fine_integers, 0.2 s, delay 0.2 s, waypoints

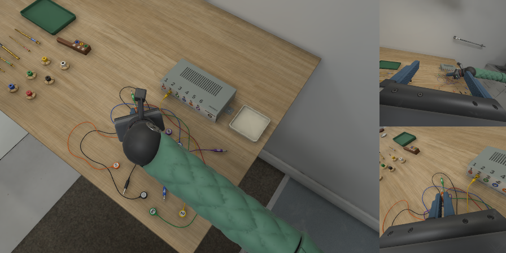R 882 -220 57, 74 26 -63, 33 -94 0, 7. L 718 144 344, 67 -74 -8, -74 -67 5, 110. Camera 482 -369 734, 47 0 -88, 4 -100 1
88184,-22018,5743,-26716,-4553,-12809,662,71771,14418,34369,18119,-7555,16325,11000

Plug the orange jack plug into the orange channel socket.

88107,-25661,5680,-28301,-324,-13539,47,71815,14505,34345,18110,-7550,16338,11000
